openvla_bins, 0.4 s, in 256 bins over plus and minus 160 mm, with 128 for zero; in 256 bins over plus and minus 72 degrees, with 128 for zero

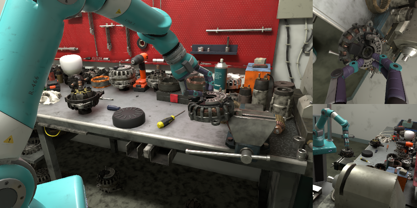R 132 -35 628, 61 69 40, 75 -66 1, 17, tips 0 -9 117, 10 22 123, -10 22 123. Camera 409, -5 -93 -37

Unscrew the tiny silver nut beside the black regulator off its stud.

132 127 129 128 127 128 72 128 116 132 128 128 128 128 128 128
